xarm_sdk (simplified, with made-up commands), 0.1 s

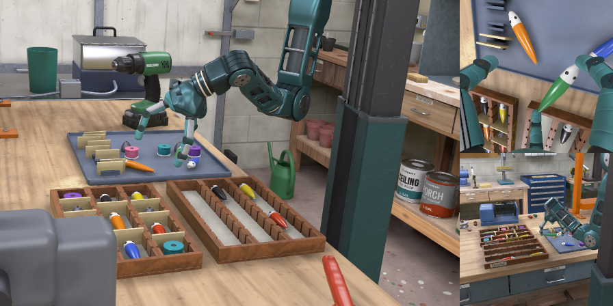R 436 179 80, 33 -7 -94, -93 17 -34, 120, tips 0 -68 152, 59 34 152, -60 34 152. Base. Camera 538 1486 490, -18 -94 -30, -98 16 8
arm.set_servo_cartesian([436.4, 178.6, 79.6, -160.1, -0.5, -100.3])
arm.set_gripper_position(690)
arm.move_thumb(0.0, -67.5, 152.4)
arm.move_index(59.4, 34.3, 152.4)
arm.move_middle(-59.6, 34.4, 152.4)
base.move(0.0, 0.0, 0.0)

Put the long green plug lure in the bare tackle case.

arm.set_servo_cartesian([425.5, 242.6, 79.5, -160.4, -0.1, -95.8])
arm.set_gripper_position(605)
arm.move_thumb(0.0, -67.7, 152.3)
arm.move_index(57.0, 32.6, 152.1)
arm.move_middle(-55.6, 32.4, 153.4)
